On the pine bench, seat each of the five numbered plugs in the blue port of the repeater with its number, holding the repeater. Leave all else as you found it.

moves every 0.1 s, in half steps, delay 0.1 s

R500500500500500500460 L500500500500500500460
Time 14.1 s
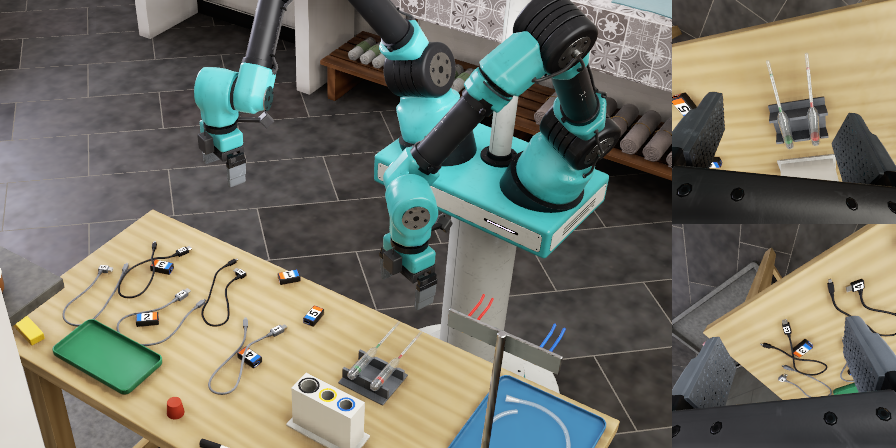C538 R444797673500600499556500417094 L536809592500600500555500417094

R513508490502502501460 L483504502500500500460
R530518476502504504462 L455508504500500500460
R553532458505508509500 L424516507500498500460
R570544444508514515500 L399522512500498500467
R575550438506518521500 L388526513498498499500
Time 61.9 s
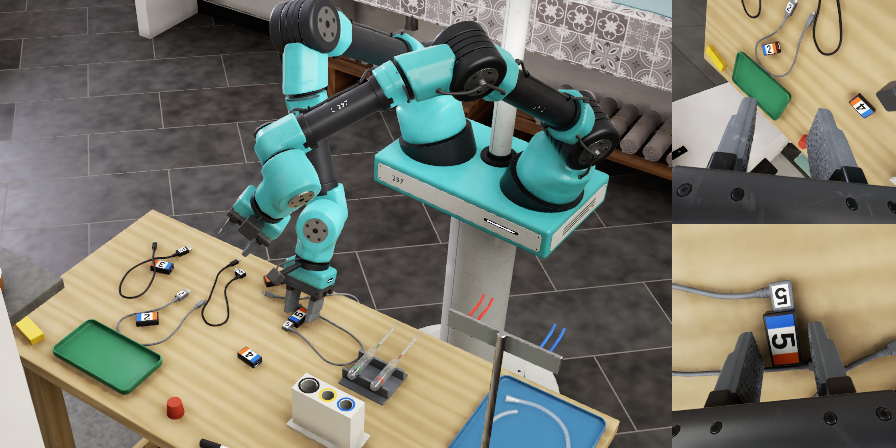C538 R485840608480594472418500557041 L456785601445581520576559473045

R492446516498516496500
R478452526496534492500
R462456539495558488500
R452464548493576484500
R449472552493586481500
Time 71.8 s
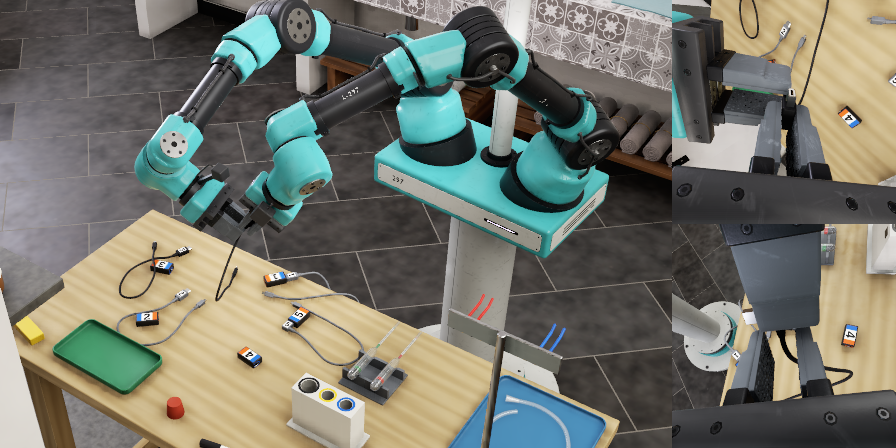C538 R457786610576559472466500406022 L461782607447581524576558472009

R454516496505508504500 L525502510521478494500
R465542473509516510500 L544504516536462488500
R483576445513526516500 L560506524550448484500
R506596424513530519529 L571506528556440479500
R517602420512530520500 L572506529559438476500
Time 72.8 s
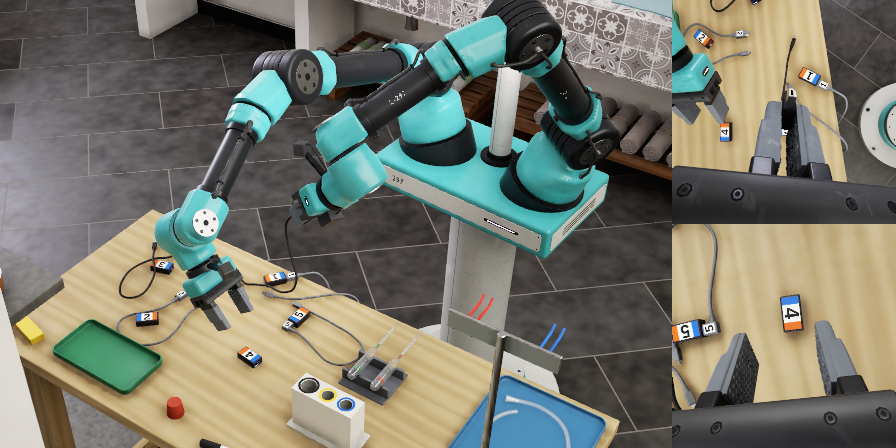C538 R455825584547578460434501425051 L485783617444574537575525562009

hold
R501502498499502502500
hold
hold
hold
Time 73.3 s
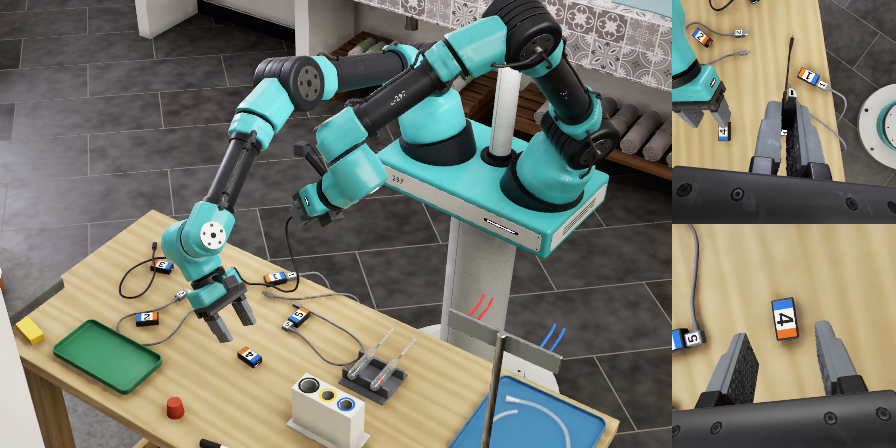C538 R456828583546579459433500426051 L485784617444574537575525561009

R500500500
hold
hold
hold
hold
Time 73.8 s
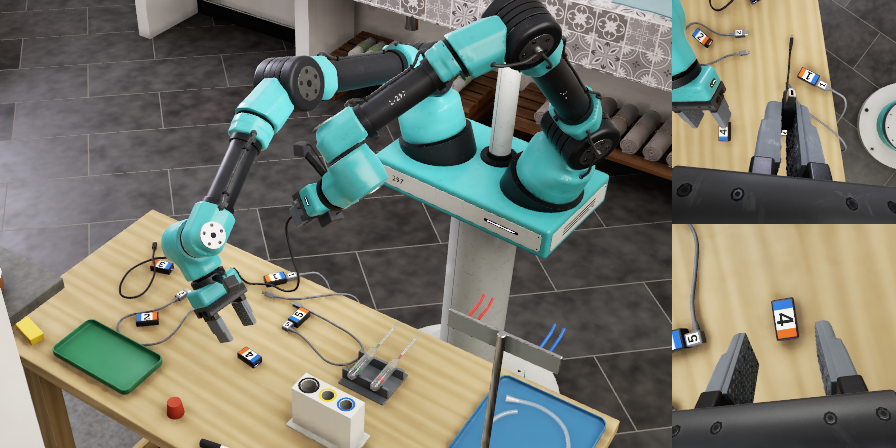C538 R456828583546579459433500426051 L485784617444574537575525561009

hold
hold
R504510495500500500489
R509522492
R513534490
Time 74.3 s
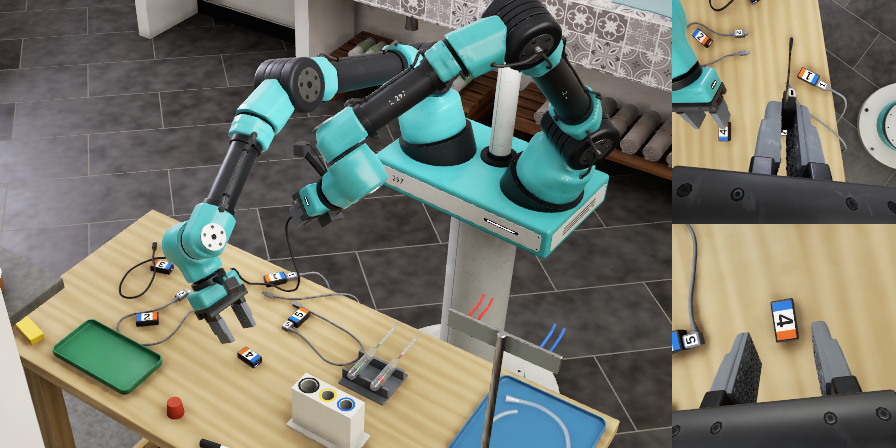C538 R456829583546579459433500426041 L485784617444574537575525561009

R513540490
R509534492
R507526495
R504516495
R503510497500500500491
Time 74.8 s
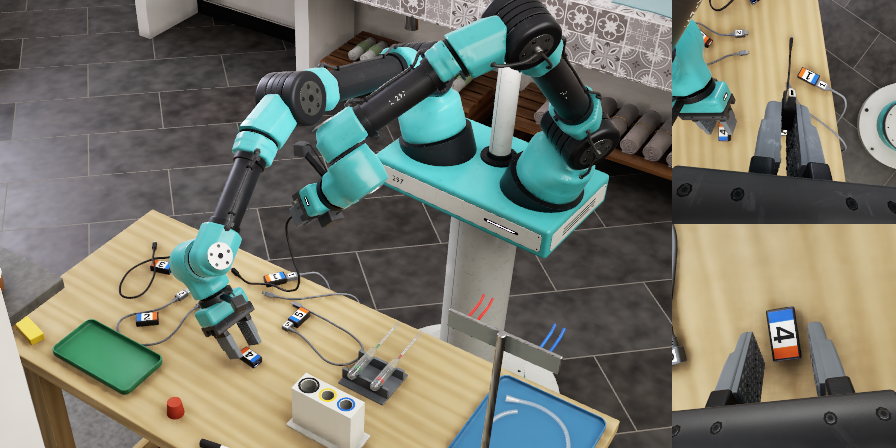C538 R459838581546579459433500426040 L485784617444574537575525561009

R501506498
hold
hold
R500500500500500500469
hold
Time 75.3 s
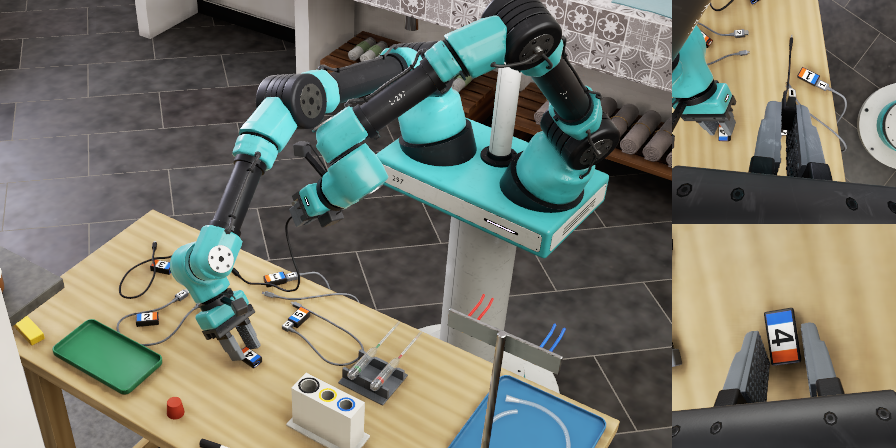C538 R459839580546579459433500426025 L485784617444574537575525561009

hold
hold
R500498500
R500488500
R500474500499498502500 L500500497503498500500
R497456497496492505500 L493502481514488496500
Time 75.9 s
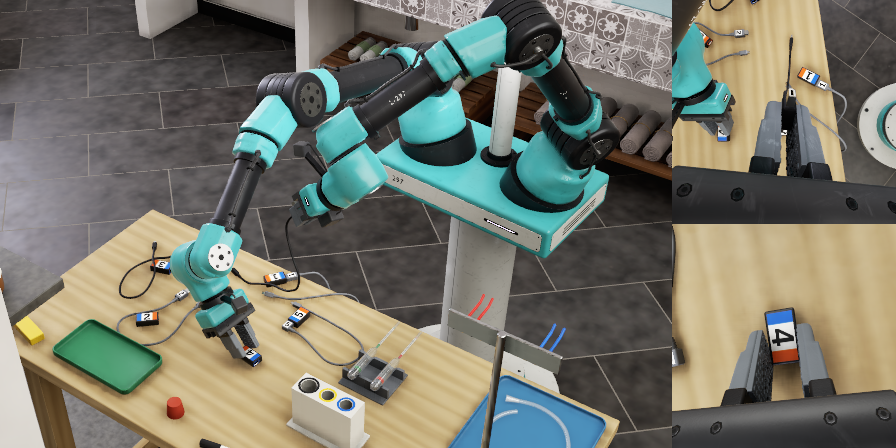C538 R459836580546579459433499425024 L485784617444574537574525562009

R494440495491482511500 L481506461528474492500
R492420491482464522500 L472508440543462489500
R487400487472448531500 L464510421554452488500
R486392483471438535500 L461512413563450487500
R486396483471436538500 L459512411564452488500
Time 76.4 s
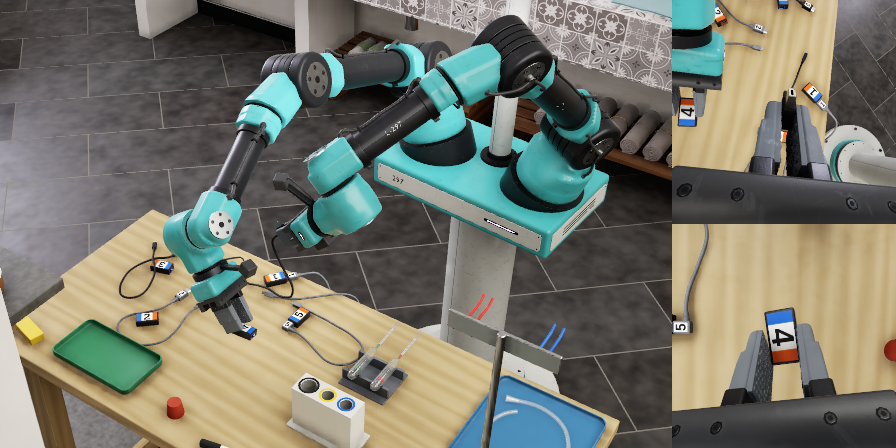C538 R456813577542581460468472409024 L476786600437563545548485587009

R488400483471436538500 L458512410564454488500
R487402484471436538500 L458510413564460488500
R487408484474436538500 L467506431550470492500
R490408484474434538500 L479502454532480496500
R493412486475434539500 L489500478514490499500
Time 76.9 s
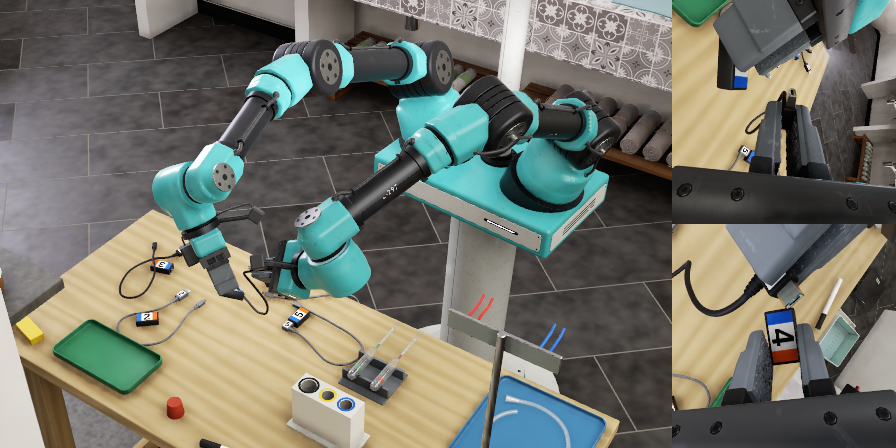C538 R454789574536586462531451418024 L467788581428547551518441579009

R496420489477438538500
R504446495484454528500
R507476501492472516500
R506492499496488507500
R502496501497496503500
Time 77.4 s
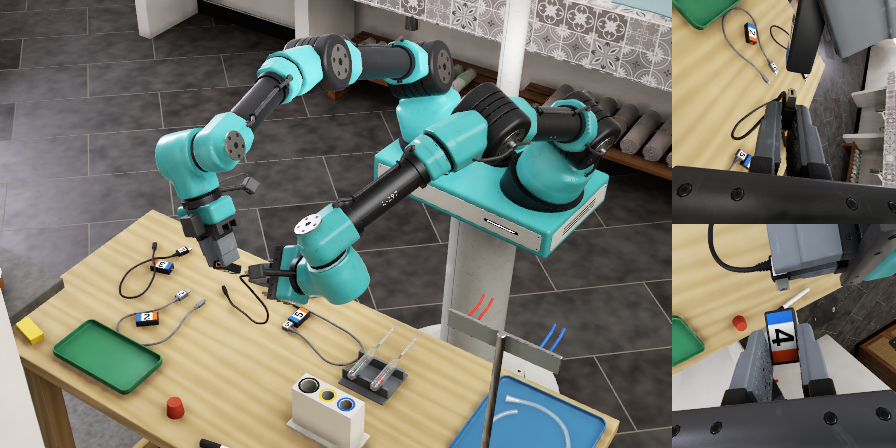C538 R454774572529589463573455449024 L466788579427545551515438577009

hold
R500500500
L498498499
L494494498
L490492497501500498500
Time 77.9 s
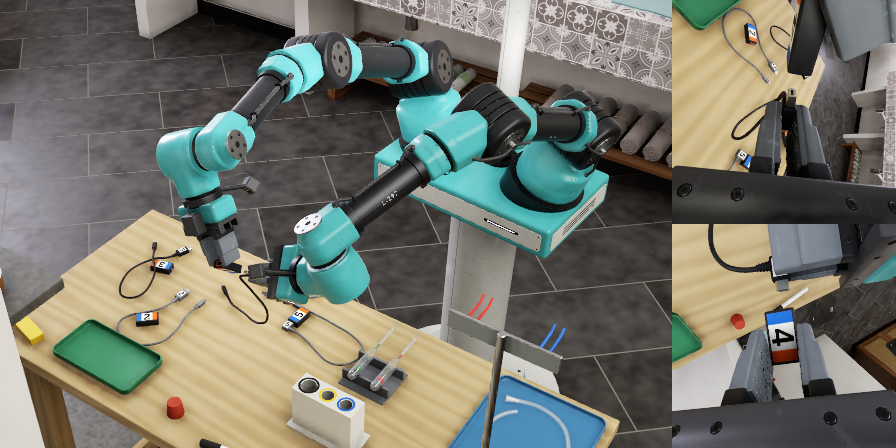C538 R454774572529588463573455449024 L466787579427545551515438577009

L488492495
L491492495
hold
L498498499
hold
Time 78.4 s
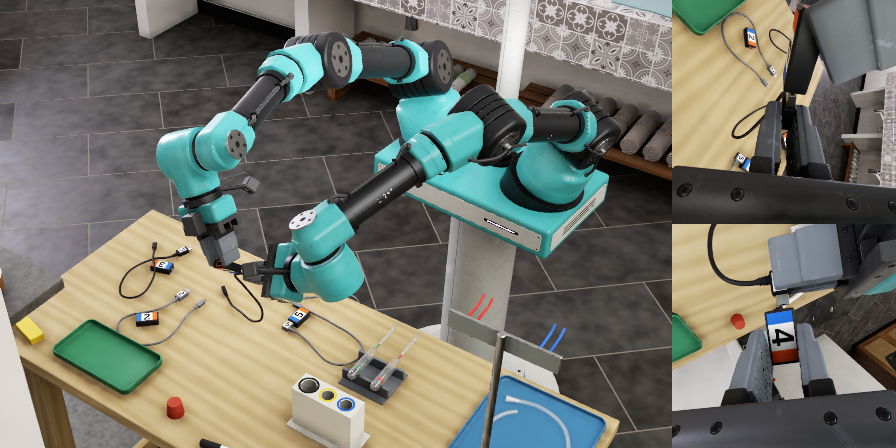C538 R454774572529588463573455449024 L464786578427546551515438577009

hold
L497498500
L497498500500498503500
L497498500
L497498497
L496498499
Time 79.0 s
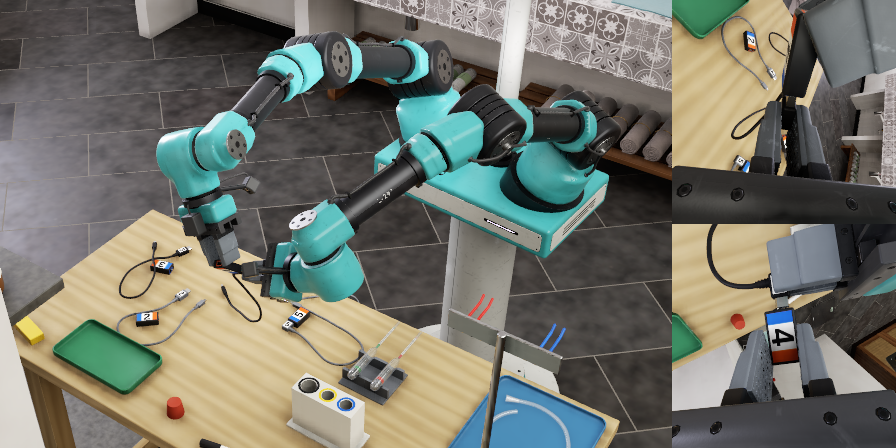C538 R454774572529588463573455449024 L463786578426545550515438577009

L496500499
L497500497
L498500496
L501498496
L501496498
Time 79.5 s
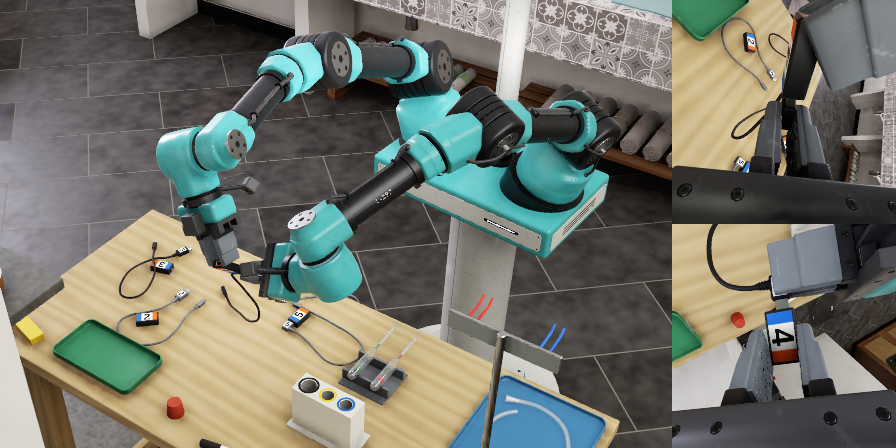C538 R453774572528588462573455449024 L463785578426545551515438577009

L500496500
L497496503
L497498500
L496498499
L494496495
